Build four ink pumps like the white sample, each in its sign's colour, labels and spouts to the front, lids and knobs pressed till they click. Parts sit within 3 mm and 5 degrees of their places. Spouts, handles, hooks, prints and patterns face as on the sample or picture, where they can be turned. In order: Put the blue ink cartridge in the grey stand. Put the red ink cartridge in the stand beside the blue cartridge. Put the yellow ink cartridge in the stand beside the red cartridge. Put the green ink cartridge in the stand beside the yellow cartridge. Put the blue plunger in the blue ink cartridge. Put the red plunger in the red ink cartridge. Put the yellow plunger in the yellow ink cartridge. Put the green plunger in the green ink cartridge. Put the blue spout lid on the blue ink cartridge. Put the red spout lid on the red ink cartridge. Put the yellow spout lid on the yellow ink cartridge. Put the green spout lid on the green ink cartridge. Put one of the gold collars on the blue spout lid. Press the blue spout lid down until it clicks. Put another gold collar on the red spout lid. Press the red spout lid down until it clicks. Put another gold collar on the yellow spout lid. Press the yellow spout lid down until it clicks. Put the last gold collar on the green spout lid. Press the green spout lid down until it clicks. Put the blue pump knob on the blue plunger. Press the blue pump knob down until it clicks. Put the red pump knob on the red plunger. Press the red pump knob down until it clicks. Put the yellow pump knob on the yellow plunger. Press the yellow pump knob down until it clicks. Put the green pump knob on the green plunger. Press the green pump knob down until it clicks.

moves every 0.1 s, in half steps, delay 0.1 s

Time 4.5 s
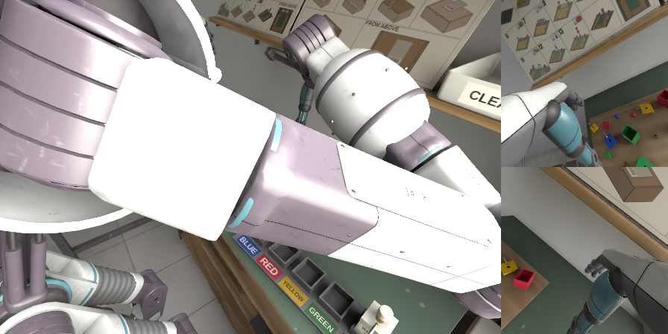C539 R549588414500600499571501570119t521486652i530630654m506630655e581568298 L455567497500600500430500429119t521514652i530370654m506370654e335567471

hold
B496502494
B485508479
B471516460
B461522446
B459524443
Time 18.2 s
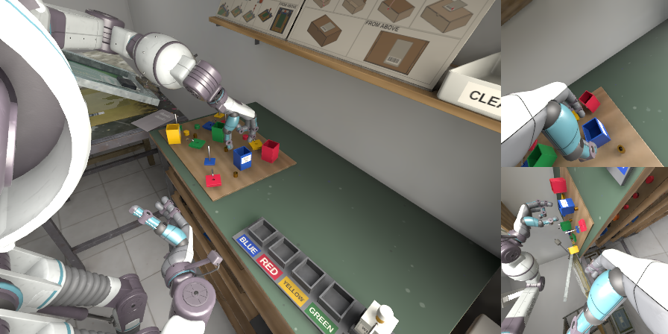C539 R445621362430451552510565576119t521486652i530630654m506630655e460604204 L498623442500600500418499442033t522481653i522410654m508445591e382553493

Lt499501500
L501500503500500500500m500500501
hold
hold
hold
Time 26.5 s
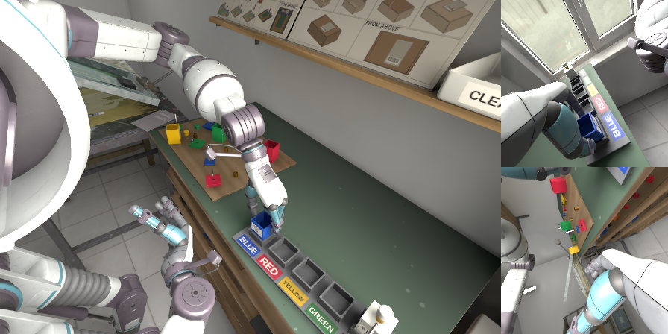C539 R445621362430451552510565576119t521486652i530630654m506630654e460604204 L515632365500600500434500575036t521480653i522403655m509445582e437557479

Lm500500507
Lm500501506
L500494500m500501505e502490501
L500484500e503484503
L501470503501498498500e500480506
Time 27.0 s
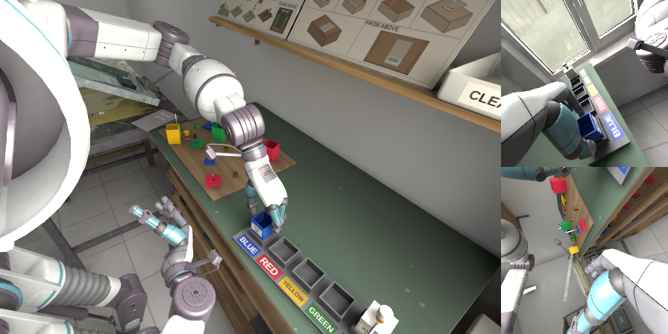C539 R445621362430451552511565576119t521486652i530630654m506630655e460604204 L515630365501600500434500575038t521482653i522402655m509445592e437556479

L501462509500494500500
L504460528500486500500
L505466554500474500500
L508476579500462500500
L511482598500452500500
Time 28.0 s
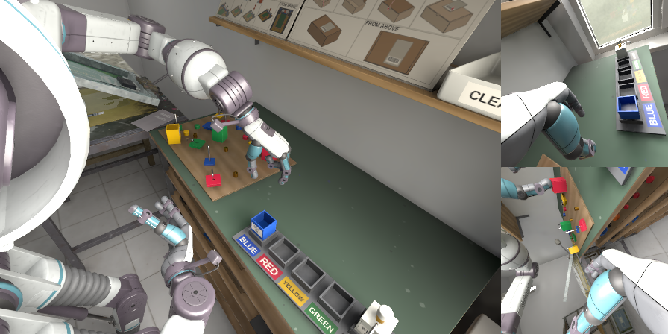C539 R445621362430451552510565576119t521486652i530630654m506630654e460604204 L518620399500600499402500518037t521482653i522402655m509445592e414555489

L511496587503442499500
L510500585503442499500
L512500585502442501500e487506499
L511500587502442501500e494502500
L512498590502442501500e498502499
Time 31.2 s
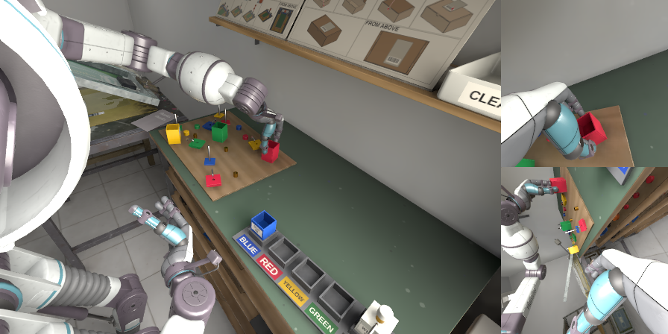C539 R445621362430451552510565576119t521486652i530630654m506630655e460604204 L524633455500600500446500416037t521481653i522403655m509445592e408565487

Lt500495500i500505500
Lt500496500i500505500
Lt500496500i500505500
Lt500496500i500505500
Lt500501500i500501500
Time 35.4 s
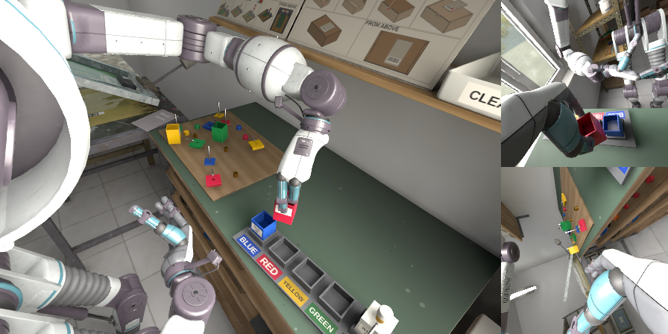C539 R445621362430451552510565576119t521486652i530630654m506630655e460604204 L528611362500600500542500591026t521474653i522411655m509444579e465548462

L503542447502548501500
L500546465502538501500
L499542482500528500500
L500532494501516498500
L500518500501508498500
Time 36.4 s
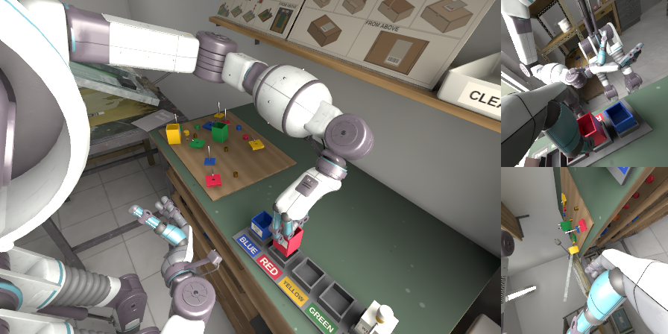C539 R445621362430451552510565576119t521486652i530630654m506630654e460604204 L529623350500600500575500566026t521474653i522411655m509444579e478555444

L498504499
L497508497
L497512497499500502500
L499510497e501500498
L498512499
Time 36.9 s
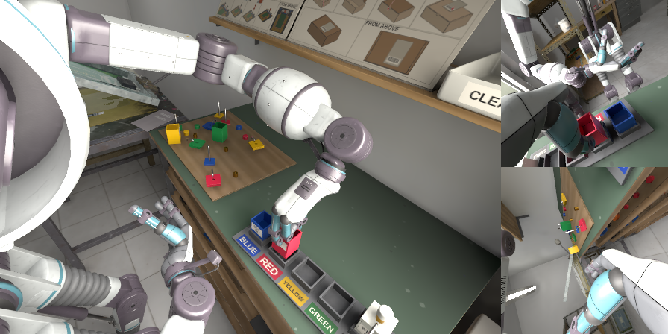C539 R445621362430451552510565576119t521486652i530630654m506630655e460604204 L528625349500600500575500566026t523474653i522411655m509444579e478556443

L500510500
L498512499
L500510500t501484497
L499512502
L500498500
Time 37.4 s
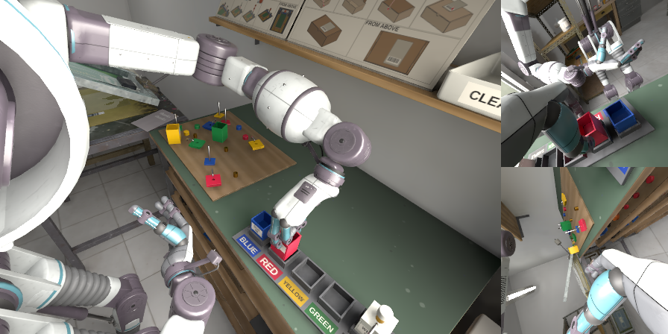C539 R445621362430451552510565576119t521486652i530630654m506630654e460604204 L528627349500600500575500566026t521474653i522411655m509444579e478557443

L499496502
hold
hold
hold
hold
L500494500
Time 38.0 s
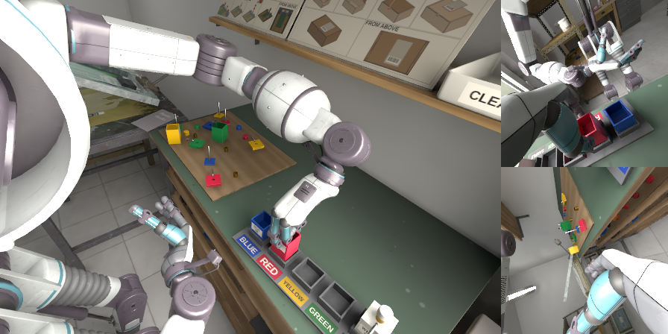C539 R445621362430451552510565576119t521486652i530630654m506630654e460604204 L528627349500600500575500566026t522474653i522411655m509444579e478557443

L501490503
L501488503499500497500
L500490500
hold
hold
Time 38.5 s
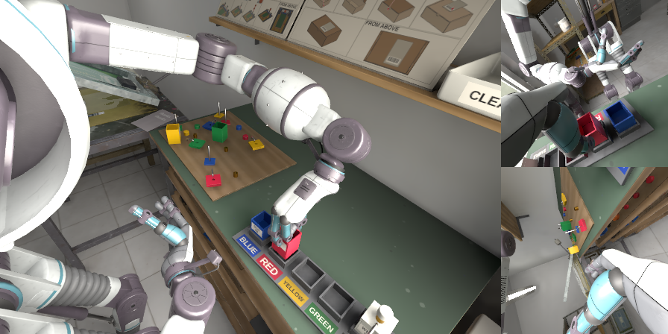C539 R445621362430451552510565576119t521486652i530630654m506630655e460604204 L528625349501600499575500566026t522474653i522411655m509444579e477556444

hold
hold
L499502502499502502500
L499506502497502501500
L500510500
L500510500
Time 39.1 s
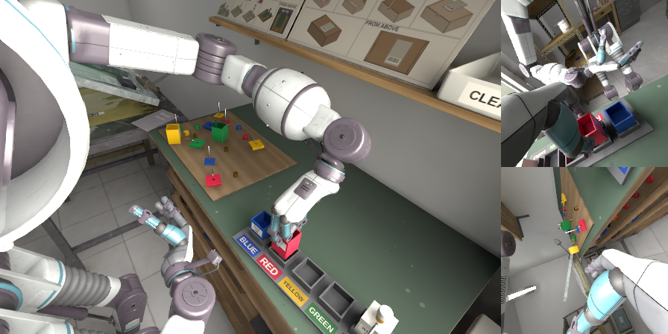C539 R445621362430451552510565576119t521486652i530630654m506630655e460604204 L528625349500600499576501565026t522474653i522411655m509444579e477556444

L500510500
L500512500
L500512500
L500512500
L500510500
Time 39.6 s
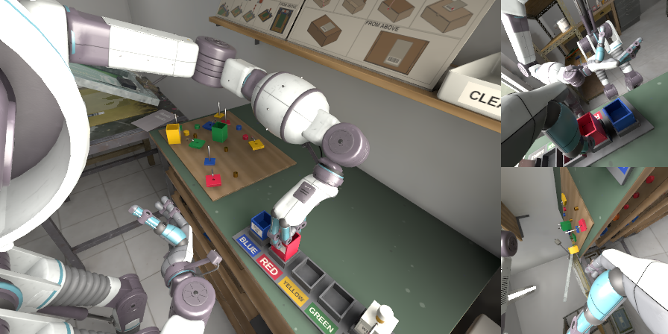C539 R445621362430451552510565576119t521486652i530630654m506630654e460604204 L528628349500600498576501565026t522474653i522411655m509444579e477558443

L500512500
L500512500
L500512500
L500510500e503498497
L500510500t501485497
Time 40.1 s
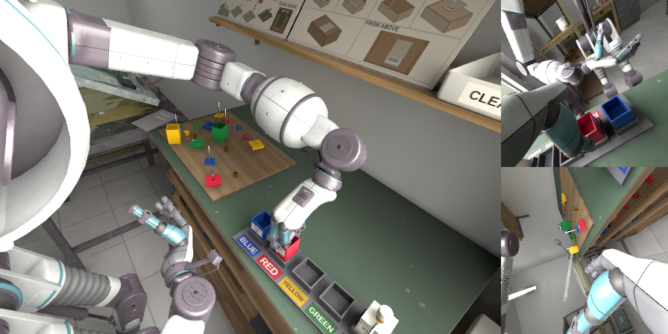C539 R445621362430451552510565576119t521486652i530630654m506630654e460604204 L528631349500600498576501565026t522474653i522411655m509444579e477560443

hold
hold
L500500500
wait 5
Lt500489498i501512498
Lt500496499i500504499
Lt500501500i500499500
hold
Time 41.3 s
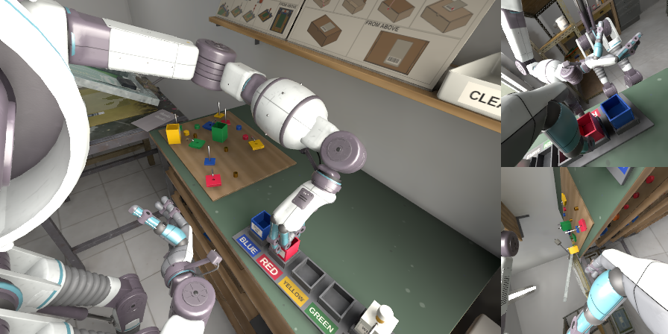C539 R445621362430451552510565576119t521486652i530630654m506630655e460604204 L528632349500600498576501565028t522475653i522410655m509444579e477560443

Lt500501500
Li500499500
Lt500503500i500497500
Lt500507500i499493500m500501504
Lt500506500m500501508
Lt500503500m500502509
Li500499500m500500509
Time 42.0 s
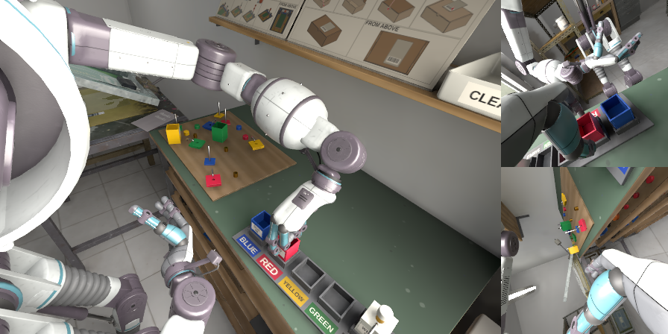C539 R445621362430451552510565576119t521486652i530630654m506630655e460604204 L528632349500600498576501565037t522482653i521403655m509446586e477560443

Lm500500506
L500498500
L500488500m500500502
L499476502
L496464505500498500500
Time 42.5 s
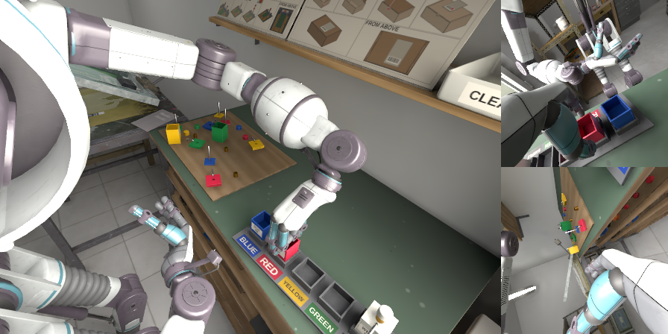C539 R445621362430451552510565576119t521486652i530630654m506630654e460604204 L528631349500600498576501565037t522482653i521402655m509446592e477559443

L490458513500494500500
L474458535500484500500e467478551
L455466559500476500500e440480581
L435476587499464502500e406486608
L421482604499454502500e379492621
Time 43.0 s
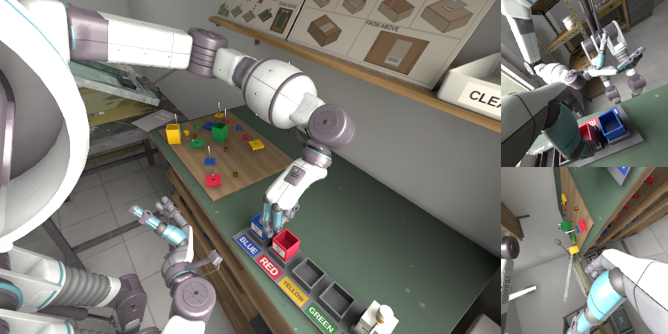C539 R445621362430451552510565576119t521486652i530630654m506630655e460604204 L520621360501600499564500576037t522482653i521402655m509446593e466554458

L418486613499446502500e356490624
L416488610499444502500e341486613
L418492606498442504500e334484599
L421492604499440502500e329480586
L422496602499440502500e326480572
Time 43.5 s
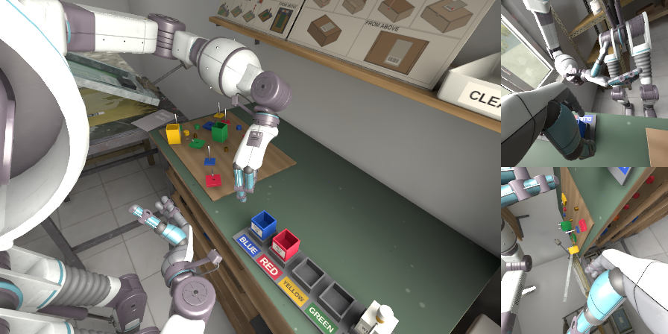C539 R445621362430451552511565576119t521486652i530630654m506630655e460604204 L502618384501600499526501597037t522482653i521402655m509446593e435551481

L426494599499440502500e324476556
L427492595499440502500e326472541
L428494593499440502500e328468527
L429498591499442502500e329468514
L431494592500442500500e332462503
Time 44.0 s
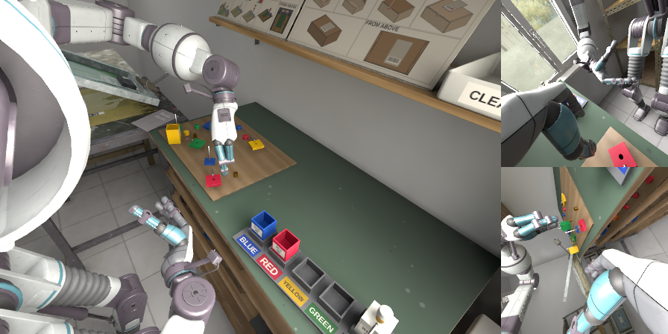C539 R445621362430451552511565576119t521486652i530630654m506630654e460604204 L483617409500600499473501596037t522482653i521402655m509446593e391545495

L431496592502440501500
L431496592502440501500
L430492594502440501500
L428494593500440500500
L427496595500440500500
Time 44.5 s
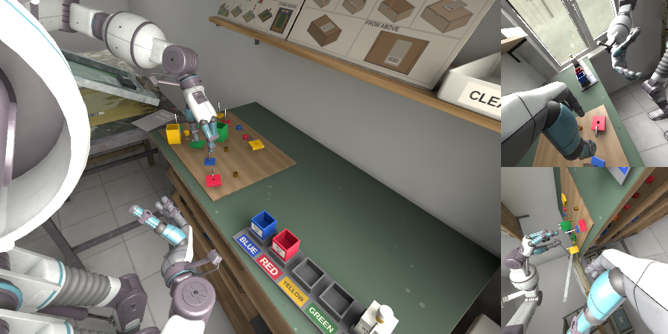C539 R445621362430451552511565576119t521486652i530630654m506630655e460604204 L464615434500600499425501566037t522482653i521402655m509446593e343533489

L426496599500440500500
L422496602502442501500
L419496605502442501500
L417500608502442501500e398454433
L417504608502444501500e411460434
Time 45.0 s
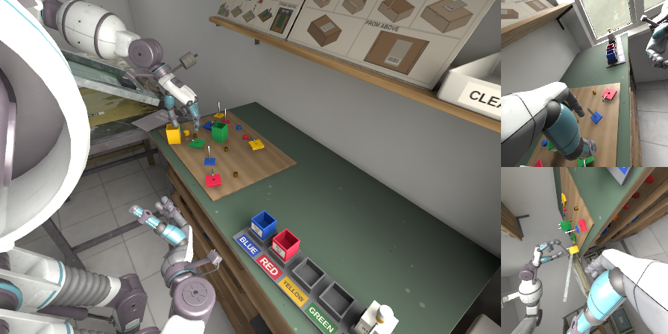C539 R445621362430451552511565576119t521486652i530630654m506630655e460604204 L444615460500600499402500521037t522482653i521402655m509446593e313521474

L424514603502450501500e428470444
L431524590502458501500e449476457
L449534570502468501500e470486474
L465540548502478501500e489498489
L481538525500486500500
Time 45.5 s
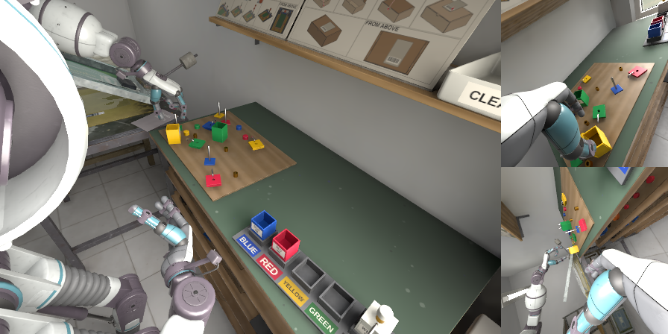C539 R445621362430451552511565576119t521486652i530630654m506630655e460604204 L429620479501600500401501488037t522482653i521402655m509446593e302516465

L493526510
L497512501502498501500
L501506498
hold
hold
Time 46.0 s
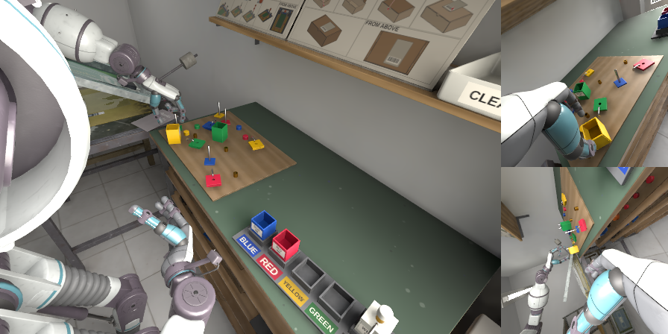C539 R445621362430451552510565576119t521486652i530630654m506630655e460604204 L428624481500600500401500484037t522482653i521402655m509446593e302516465

hold
L500506500
L503512499
L503524499
L503532499499500502500
L499534497
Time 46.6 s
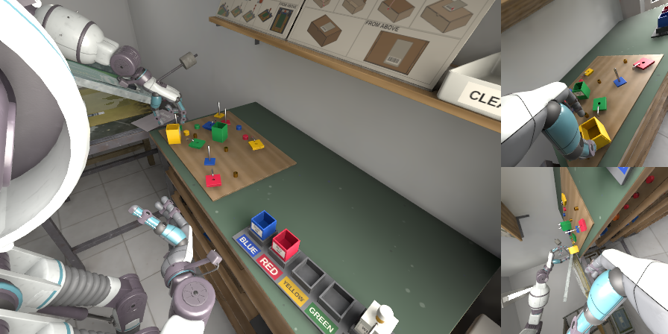C539 R445621362430451552510565576119t521486652i530630654m506630654e460604204 L428627481500600501401500484037t522482653i521402655m509446593e303517466

L498528499
L498518499
L500512500
hold
hold
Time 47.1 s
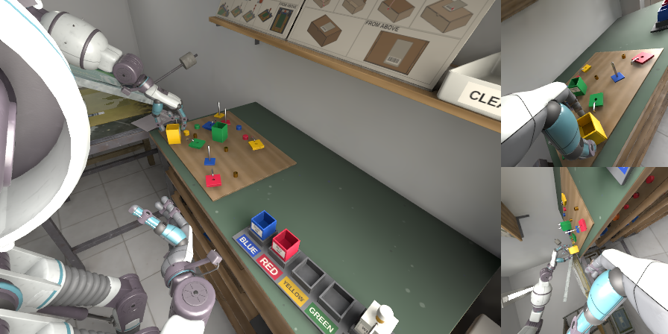C539 R445621362430451552510565576119t521486652i530630654m506630655e460604204 L428633481499600500401499484037t522482653i521402655m509446593e306519469

hold
Lt500498500i500502500
Lt499495500i500505500
Li500505500
Lt500496500i501506500
Lt500496500i500506500
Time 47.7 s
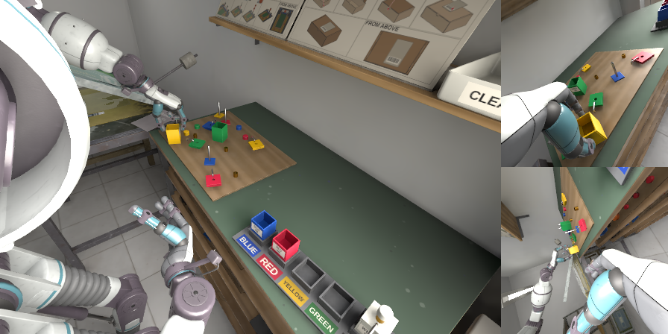C539 R445621362430451552510565576119t521486652i530630654m506630655e460604204 L428633481499600500401499484030t521477653i522407655m509446593e306519469

Li501506500
Lt500497500i500501500
Lt501496500i501506499m500500499
Lt501490499i501511498m500500496
Lt501486497i502516496
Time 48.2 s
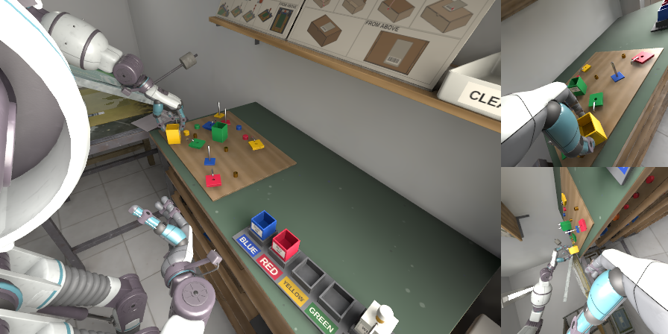C539 R445621362430451552510565576119t521486652i530630654m506630655e460604204 L428633481499600500401499484027t521476653i522411655m509446592e306519469

L500498500t501486497i502515497m500500496
L500488500t501484497i502516497m500500496
L503472499500502500500m500500496
L509448489500510500500m500500496
L519428475500518500500m500500496
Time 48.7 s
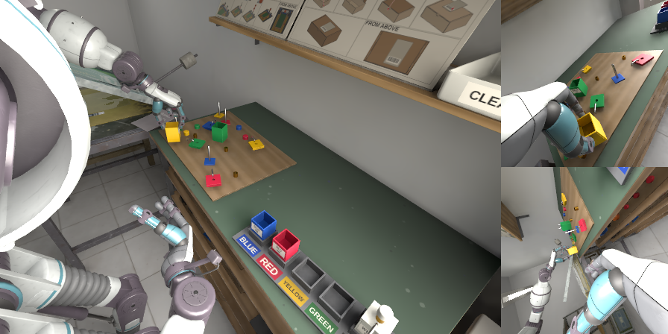C539 R445621362430451552510565576119t521486652i530630654m506630654e460604204 L428630481499600500401499485026t521475653i522412655m509446585e305518468

L539422449500528500500
L561428424498536499500m500500496e521514518
L578448403498542499500
L586462395498546499500
L589478388500550500500m500499498
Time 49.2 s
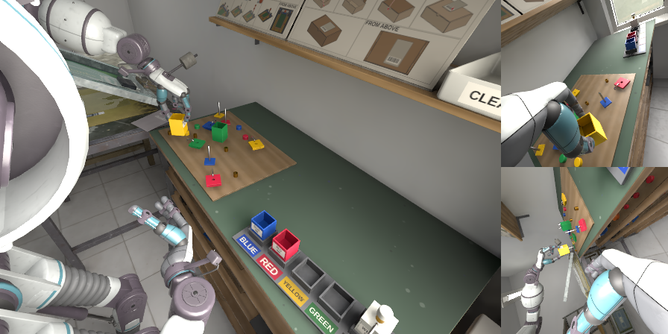C539 R445621362430451552510565576119t521486652i530630654m506630654e460604204 L441613464500600500401500513026t521475653i522412655m509446580e308518470

L590486386498552499500
L588492385498556499500
L588492385498558499500e639548566
L590492386498558499500
L589492388500560500500
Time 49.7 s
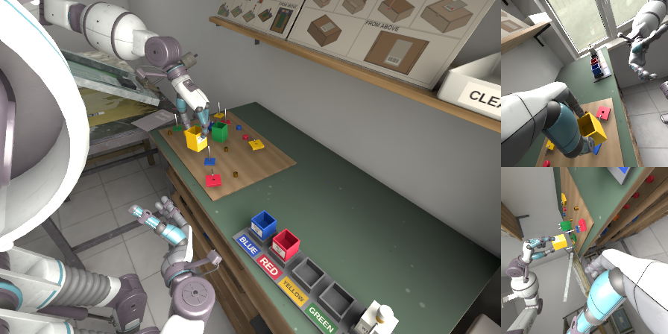C539 R445621362430451552510565576119t521486652i530630654m506630654e460604204 L463610436500600500418500557026t521475653i522412655m509445578e335530487

L587496387500560500500
L589494388498562499500e686540527
L587494387498562499500e692532514
L586492389500562500500e696528498
L584494388500562500500e698530479
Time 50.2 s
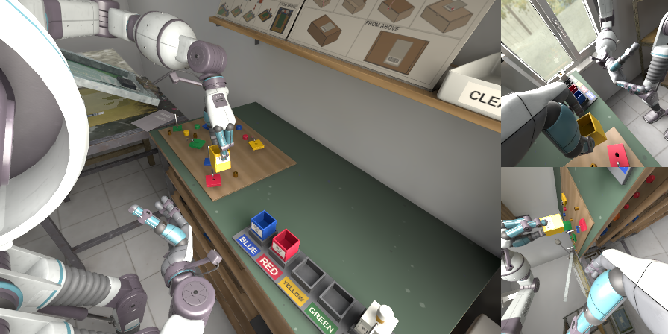C539 R445621362430451552510565576119t521486652i530630654m506630654e460604204 L487609405500600500464500593026t521475653i522412655m509445578e390542495

L588492390500560500500e696526463
L587494387498560499500e694522447
L587496387498560499500e690520431
L588492385501558498500e682514414
L588492385501556498500e674510398
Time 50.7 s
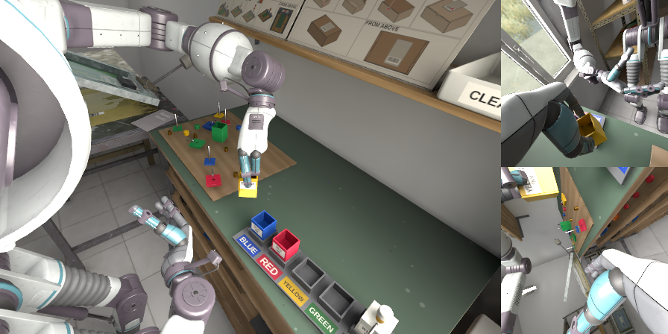C539 R445621362430451552510565576119t521486652i530630654m506630655e460604204 L507607380500600500511500599026t521475653i522412655m509445578e430546485

L588496385501556498500e663508387
L587500387501554498500e653506376
L587506387501550498500e639506366
L584516388501546498500e625504359
L576534397501540498500e602512363
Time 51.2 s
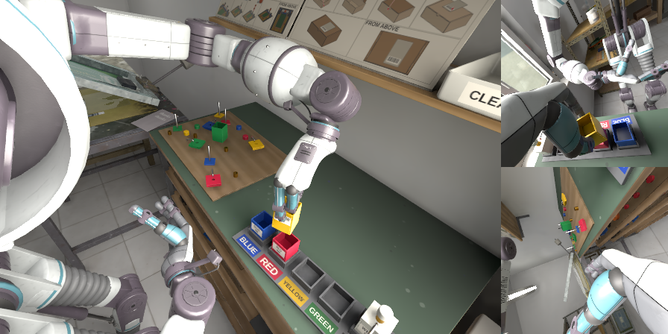C539 R445621362430451552510564576119t521486652i530630654m506630655e460604204 L529607351500600499555500584026t521475653i522412655m509445578e470549456

L564548414501534498500t502483497e579518375
L546558443502526496500e551522404
L527562468502520496500e527524436
L511548489502512496500
L503532499501506498500
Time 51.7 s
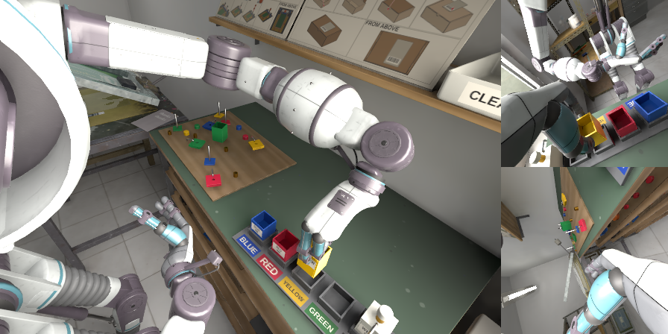C539 R445621362430451552510564576119t521486652i530630654m506630655e460604204 L541621334501600500575500566026t521475653i522412655m509445578e488554427

L499516502
hold
hold
hold
L500502500
L500506500
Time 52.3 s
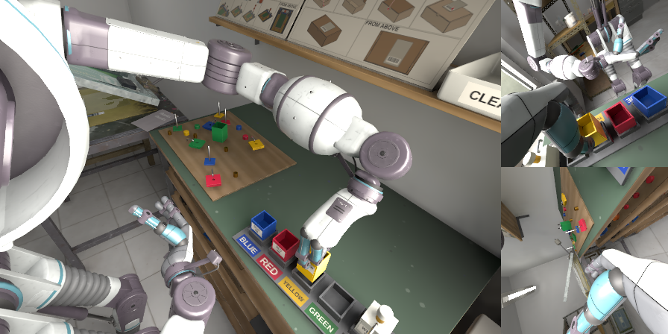C539 R445621362430451552510565576119t521486652i530630654m506630655e460604204 L541623334501600500575499566026t521475653i522412655m509445578e488555426

L499508497502500501500
L499508497
L499510497
L499512502
L499512502
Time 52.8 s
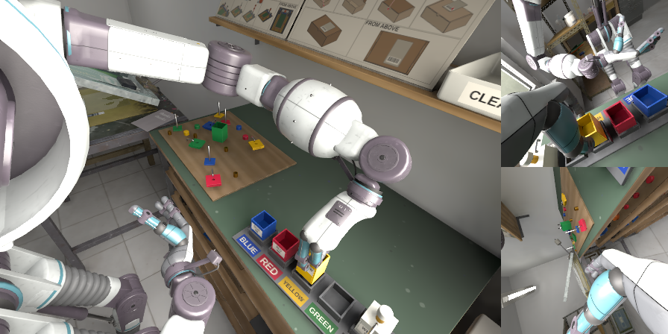C539 R445621362430451552510565576119t521486652i530630654m506630655e460604204 L541625334501600501575499566026t521475653i522412655m509445578e488557425

L500510500
L500512500
L500498500
hold
L502498501
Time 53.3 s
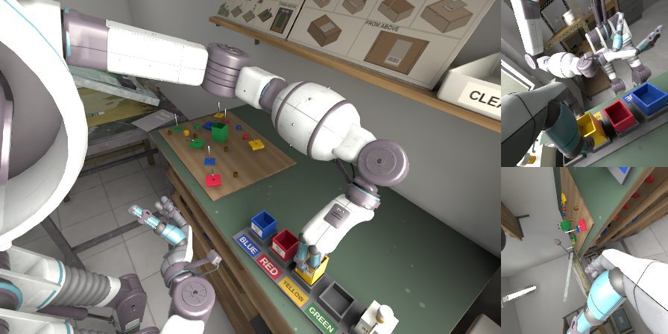C539 R445621362430451552510565576119t521486652i530630654m506630655e460604204 L541626334501600501575498566026t521474653i522412655m509445578e487557425

hold
hold
hold
L500496500499500502500
L502492501497500503500
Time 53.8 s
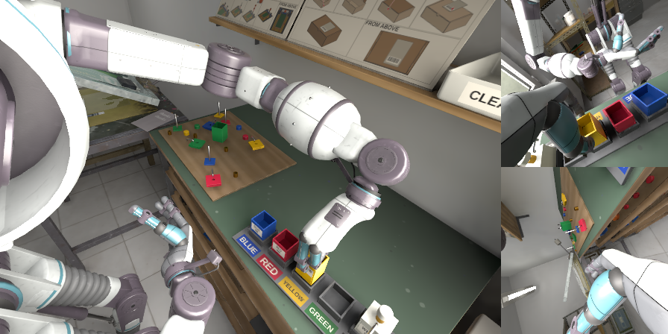C539 R445621362430451552510565576119t521486652i530630654m506630655e460604204 L541626334501600501575499566026t521474653i522412655m509445578e487557425

L502490501497498503500
L500490500497498503500
hold
hold
hold
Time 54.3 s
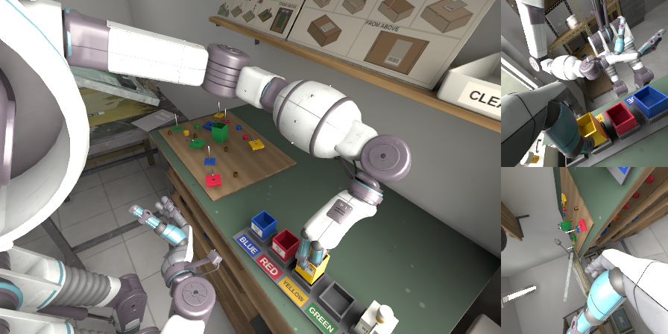C539 R445621362430451552510565576119t521486652i530630654m506630655e460604204 L541624334499600498575502566026t521474653i522412655m509445578e487558426

hold
L500502500501502498500
L500506500503502499500
L500508500
L500510500
L500512500
L500512500
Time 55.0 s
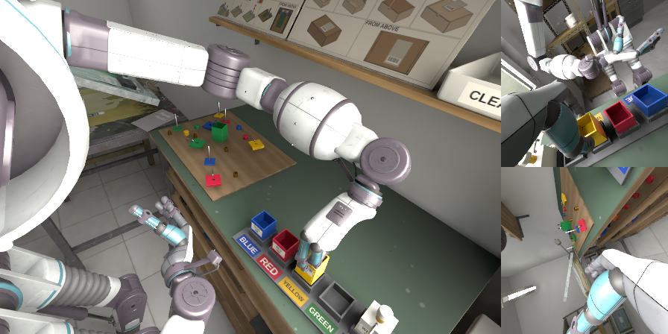C539 R445621362430451552510565576119t521486652i530630654m506630655e460604204 L541626334499600500575501566026t521474653i522412655m509445578e487558425

L500512500
L500510500
L500512500
L500510500
L500512500
